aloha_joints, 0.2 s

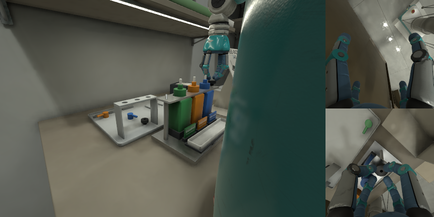R joints 38 139 -65 119 -57 59 10, 215 -581 166, 2 0 -100, -94 35 -2, 23, tips 0 -17 122, 18 0 123, 0 19 124, -17 0 123. L joints 84 96 -58 114 -66 103 -48, 358 398 278, 0 0 -100, 0 -100 0, 126, tips 0 73 123, 73 0 123, 0 -73 123, -73 0 123. Torso joints 478. Base. Head -60 20. Camera 123 -80 222, 47 -81 -35, -86 -51 0
[1.470, 1.668, -1.013, 1.987, -1.158, 1.795, -0.843, 1.00, 0.000, 0.073, 0.123, 0.073, 0.000, 0.123, 0.000, -0.073, 0.123, -0.073, 0.000, 0.123, 0.669, 2.424, -1.138, 2.078, -0.991, 1.037, 0.181, 0.18, 0.000, -0.017, 0.122, 0.018, 0.000, 0.123, 0.000, 0.019, 0.124, -0.017, 0.000, 0.123, 0.478, 0.000, 0.000, 0.000, -1.039, 0.357]

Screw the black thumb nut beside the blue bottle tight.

[1.469, 1.670, -1.013, 1.987, -1.158, 1.794, -0.844, 1.00, 0.000, 0.073, 0.123, 0.073, 0.000, 0.123, 0.000, -0.073, 0.123, -0.073, 0.000, 0.123, 0.774, 2.426, -1.162, 2.087, -1.013, 1.117, -0.161, 0.24, 0.000, -0.021, 0.123, 0.022, 0.000, 0.124, 0.000, 0.023, 0.123, -0.023, 0.000, 0.123, 0.478, 0.000, 0.000, 0.000, -1.039, 0.357]
